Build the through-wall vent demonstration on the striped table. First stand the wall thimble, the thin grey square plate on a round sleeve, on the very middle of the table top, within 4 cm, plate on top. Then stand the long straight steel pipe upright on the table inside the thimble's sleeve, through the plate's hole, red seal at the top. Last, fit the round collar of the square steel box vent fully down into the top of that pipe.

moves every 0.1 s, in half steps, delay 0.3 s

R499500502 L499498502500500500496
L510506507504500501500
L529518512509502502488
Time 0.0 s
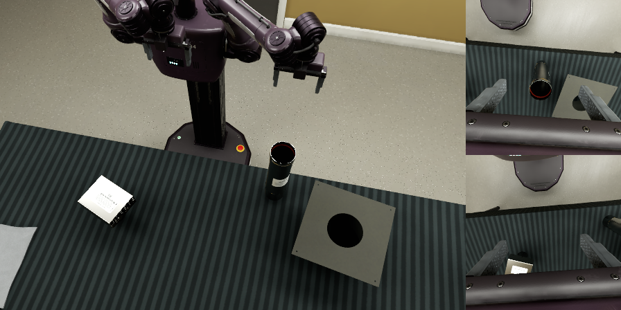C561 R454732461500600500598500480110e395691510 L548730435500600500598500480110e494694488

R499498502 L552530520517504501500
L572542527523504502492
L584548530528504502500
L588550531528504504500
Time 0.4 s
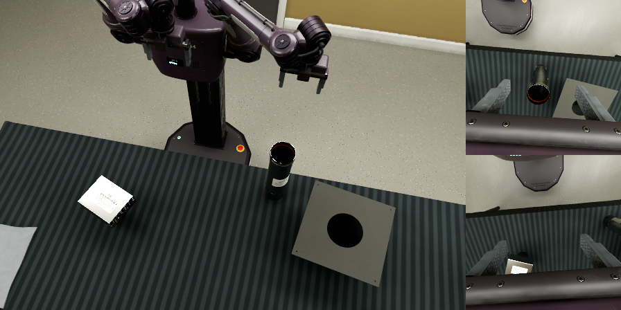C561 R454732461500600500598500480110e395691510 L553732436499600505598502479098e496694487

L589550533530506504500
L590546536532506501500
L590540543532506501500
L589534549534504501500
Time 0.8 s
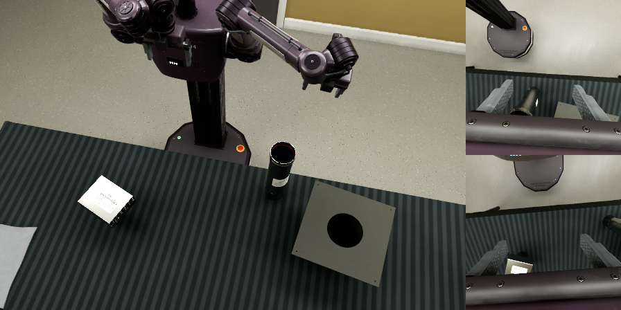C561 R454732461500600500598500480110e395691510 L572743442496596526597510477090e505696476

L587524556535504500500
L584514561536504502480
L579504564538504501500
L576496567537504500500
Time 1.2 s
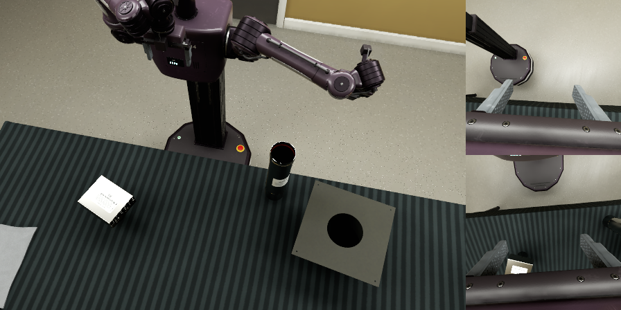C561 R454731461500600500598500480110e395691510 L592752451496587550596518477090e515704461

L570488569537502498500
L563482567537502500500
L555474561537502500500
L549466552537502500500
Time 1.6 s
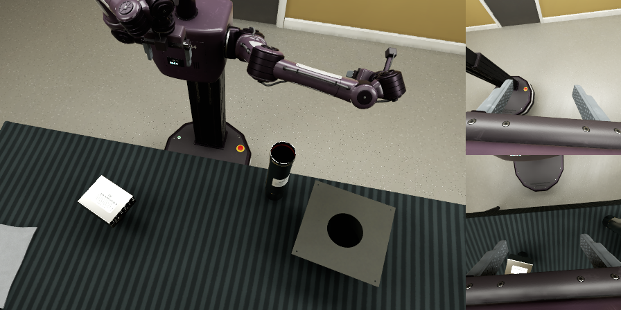C561 R455731461500600500598500480110e395691510 L610753465496569572595525481083e525718449

L541460546538500501500
L535454540538500501500
L528446531537500500500
L521440523537498500480
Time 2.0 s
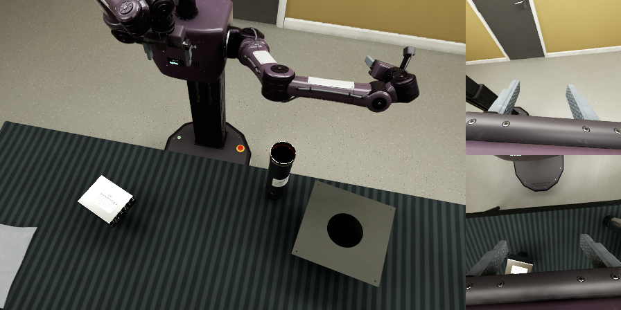C561 R454731461500600500598500480110e395691510 L622747477496546589595530488070e536733443

L515434516538496501500
L512432511538496501500
L507434504538498501500
L503436497538496501500
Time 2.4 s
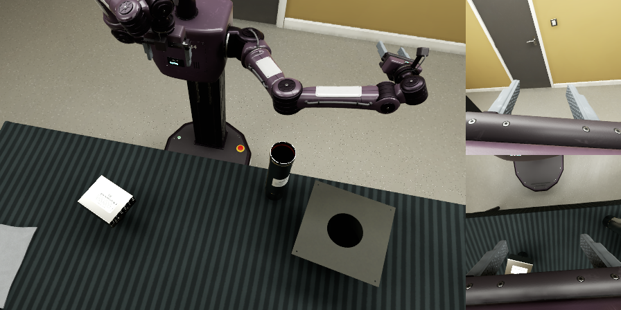C561 R454731461500600500598500480110e395691510 L628735482494519598594533499070e544747441

L501438489537494500500
L499442484537494500500
L497448476536494502500
L492452467536492502500
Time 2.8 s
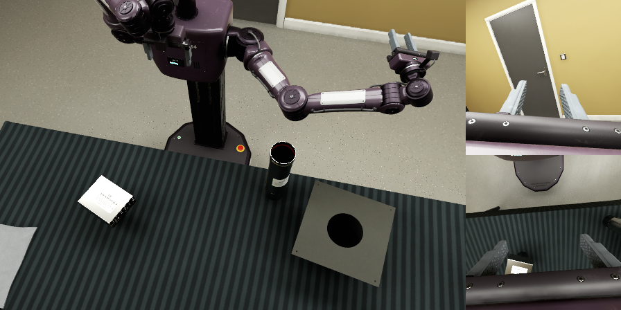C561 R454731461500600500598500480110e395691510 L630723482492494599594533510050e551758443

L488454458537492500500
L485460450537490500500
L484464444535488500500
L482468439535488500500
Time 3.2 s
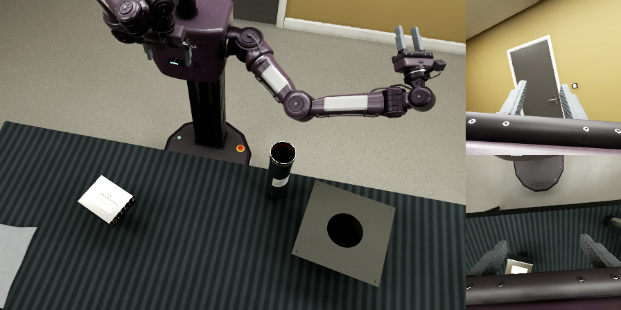C561 R454731461500600500598500480110e395691510 L629710475486463592593528525050e558767447

L480472433535490500500
L478478431535488498500
L478486431535486498500
L480494433534486496500
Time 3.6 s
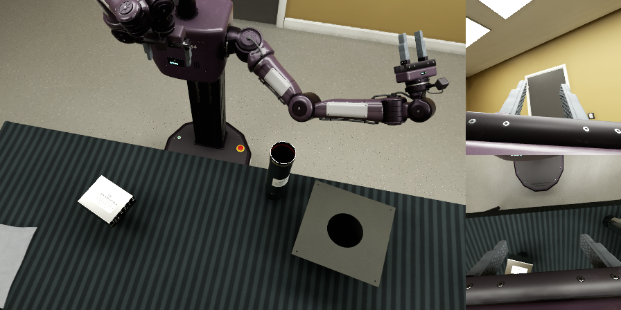C561 R454731461500600500598500480110e395691510 L626703461479440577590519539050e563775452

L482502432536488496500
L482510432536486496500
L480520431534484494500
L480528433534484494500
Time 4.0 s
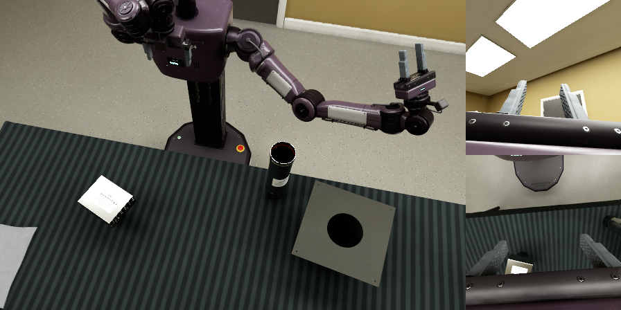C561 R454731461500600500598500480110e395691510 L623700447472424559586508550050e567780457

L482536432533486492500
L484544432533486492500
L484550432533484490500
L482558432533484490500
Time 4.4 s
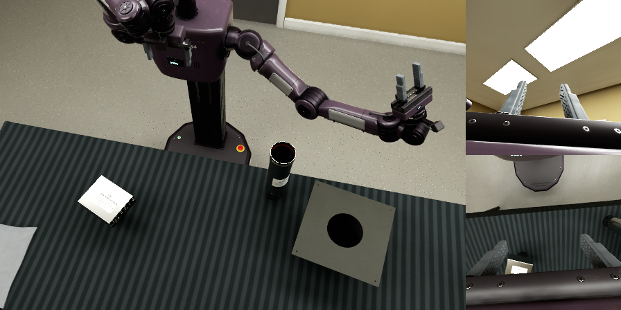C561 R454731461500600500598500480110e395691510 L620705431464413534580490559050e571785463

L484564438530484489500
L487568441532484489500
L489570447532484487500
L490576453532484487500
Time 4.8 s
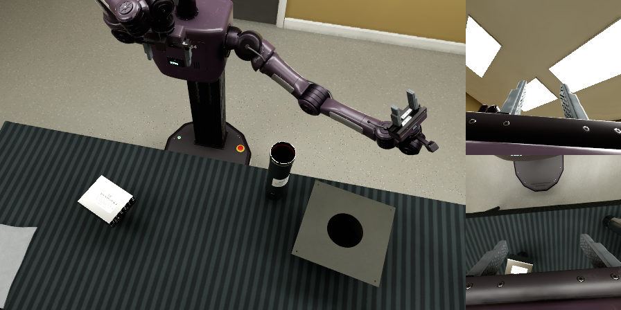C561 R454731461500600500598500480110e395691510 L617716415456410507572470563050e574788469

L495578462532484487500
L497582468531486485500
L497586474530486483500
L499588482530486483500
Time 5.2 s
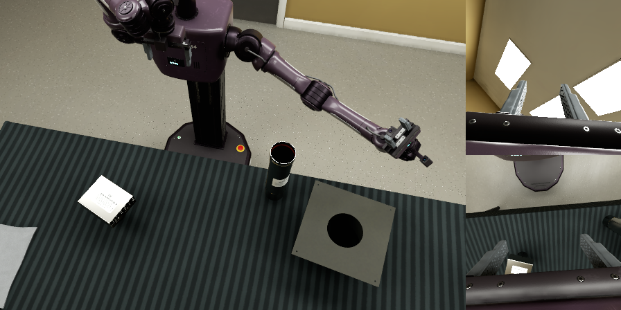C561 R454731461500600500598500480110e395691510 L615735400448418477559446560050e577789474

L501592489530486483500e507502517
L505594496530488481500e504498515
L507600502530488481500e509500518
L509602508530488481500
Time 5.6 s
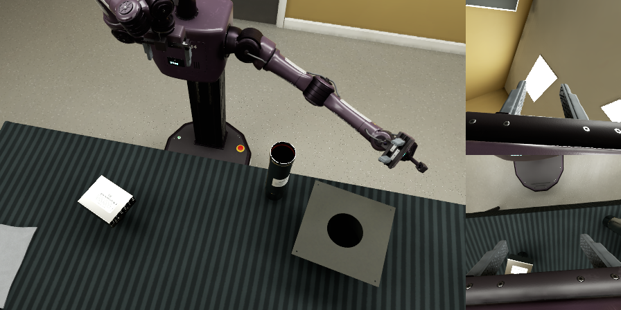C561 R454731461500600500598500480110e395691510 L616755394443433453545426551050e580790480

L510602514529490479500
L512604519529490479500
L512604519529490479500
L512606519529490479500
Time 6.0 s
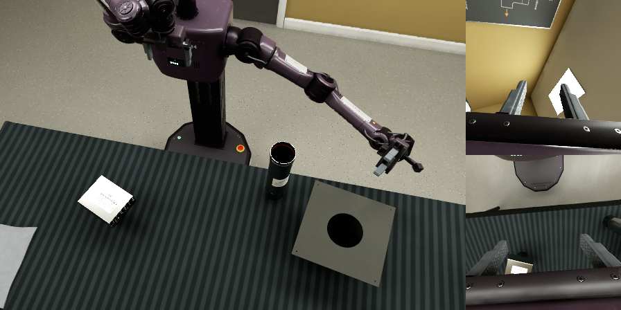C561 R454731461500600500598500480110e395691510 L618778394440454435529411535050e582790485

L514602519529490479500
L512598519527490480500
L509578518522492483500
L506558515518494489500
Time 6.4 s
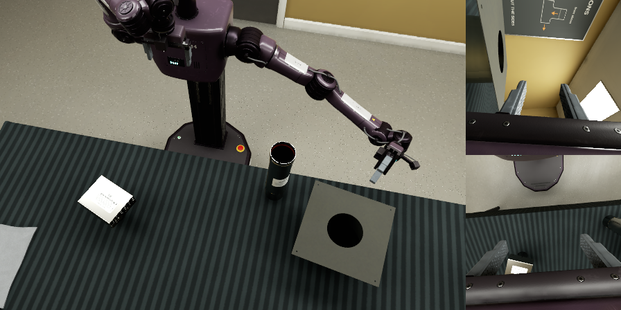C561 R454731461500600500598500480110e395691510 L622802398440480423512402516050e583790488

L503532510510496493500
hold
hold
hold
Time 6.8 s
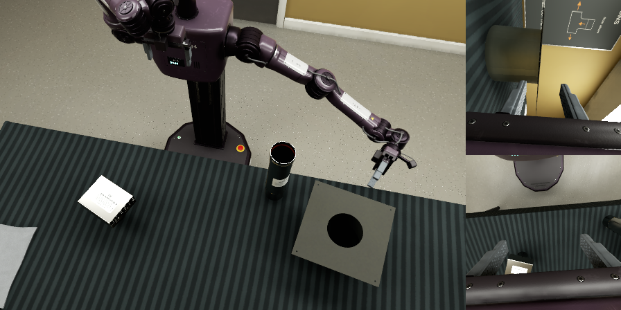C561 R454731461500600500598500480110e395691510 L625818400443499418501400501050e583791489

hold
L485496490
L474496474500500500492
L464496463
L460496457500500500487
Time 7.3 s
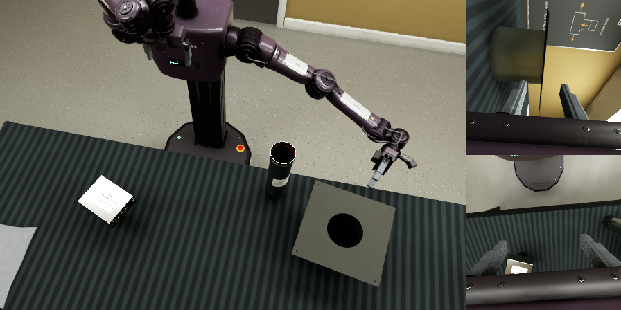C561 R454731461500600500598500480110e395691510 L625819400443500418500400500050e583791489

L459496454
L461496453500500500480
L462496455
L462496457
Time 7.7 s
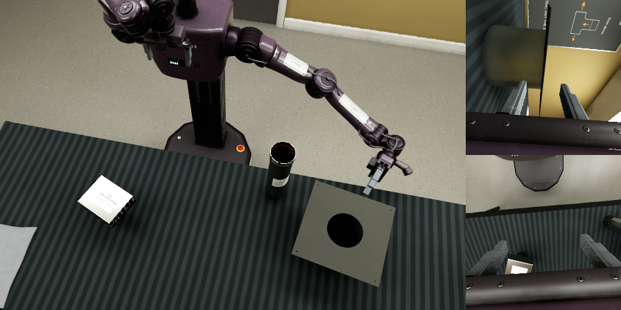C561 R454731461500600500598500480110e395691510 L619819392443500418500400500050e583790489

L469496465
L476496476
L484496488
hold
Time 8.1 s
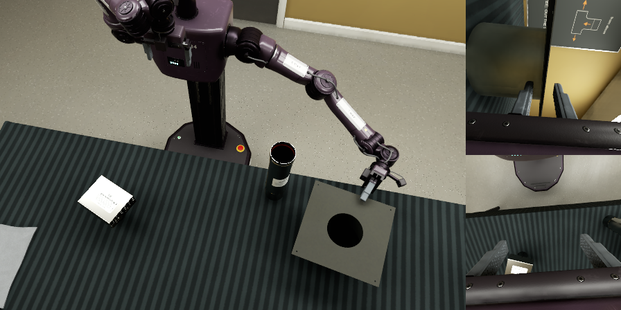C561 R454731461500600500598500480110e395691510 L612819382443500418500400500030e583789486

hold
L498496507499500498470
hold
L497498505500500500500
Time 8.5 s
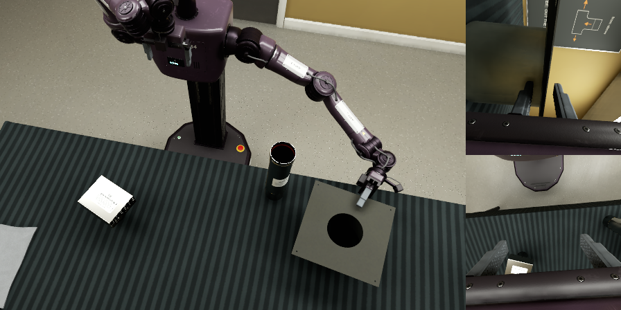C561 R454731461500600500598500480110e395691510 L608819377443500418500400500030e582789485

hold
L495496504
hold
hold
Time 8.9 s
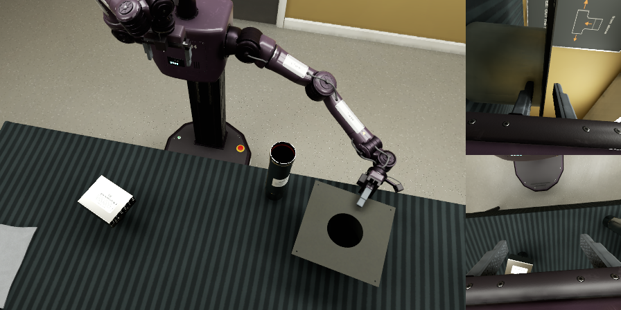C561 R454731461500600500598500480110e395691510 L609819377443500418499400500029e582789485

hold
hold
L495476504
L490456501
L467444487496504501500
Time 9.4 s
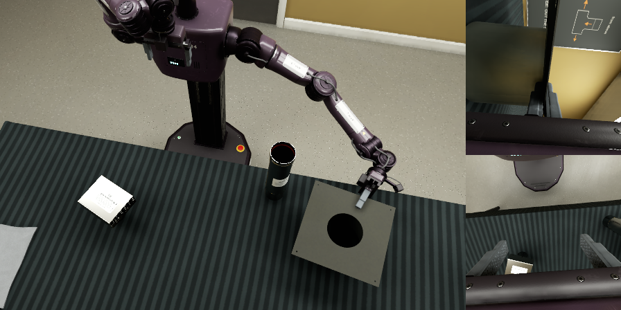C561 R454731461500600500598500480110e395691510 L609819377443500418500400500002e582789485

L438448472492510502500
L416460462493512504500
L408472456493512504500
L404484455493512504500
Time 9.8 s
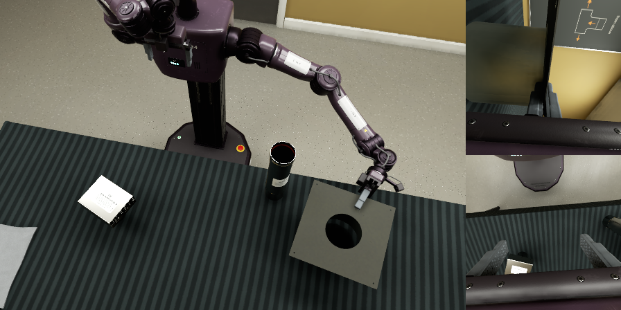C561 R455731461500600500598500480110e394691510 L604813374442503419498400497002e585784488

L402484458491514505500
L400486463492514507500
L396486466493512506500
L394488471493512506500
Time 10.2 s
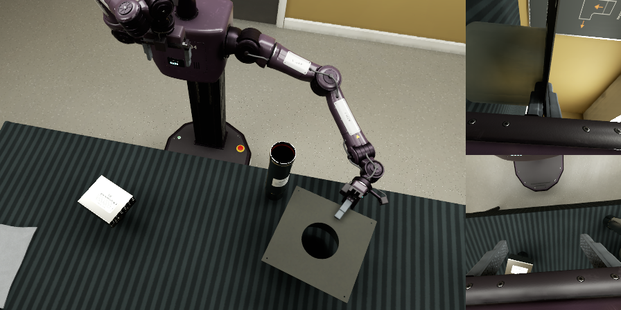C561 R454731461500600500598500480110e394691510 L587811364436504424497400497002e585780485

L393488475493514506500
L396494478493514506500
L409500481493510506500
L436514489493508506500
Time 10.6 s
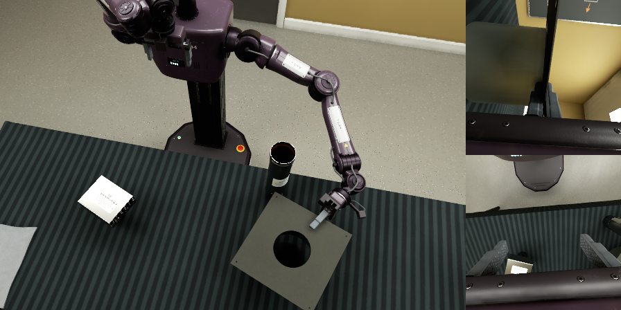C561 R455731461500600500598500480110e394691510 L563811355428504431498400497002e583781479

L465526496
L488528501
L495518504493500506500
L497506505
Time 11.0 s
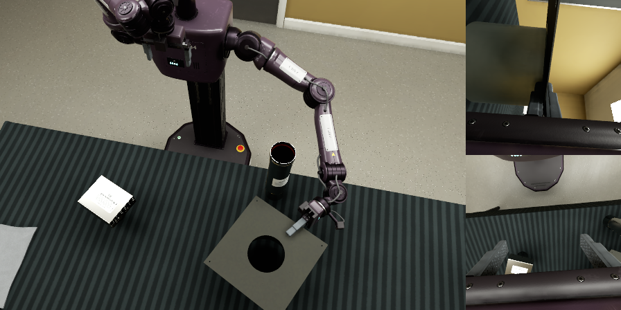C561 R454732461500600500598500480110e395691510 L546815351423503437498400498002e579784473

hold
hold
hold
L497500503500500500534
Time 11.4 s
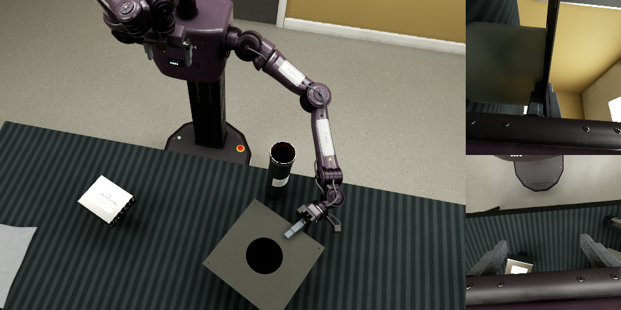C561 R455731461500600500598500480110e395691510 L546819351423500436500400500002e576788471

hold
hold
hold
hold
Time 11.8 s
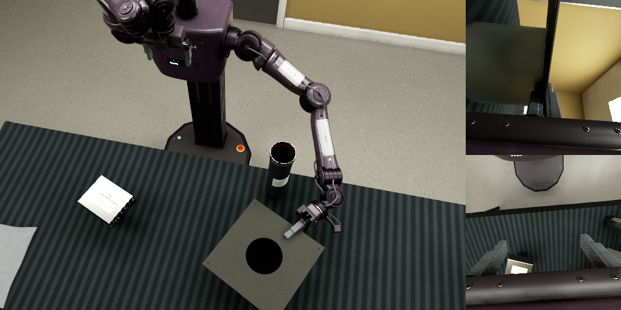C561 R454731461500600500598500480110e395691510 L546819351423500436500400500002e576788471

L499498504
hold
hold
hold
hold
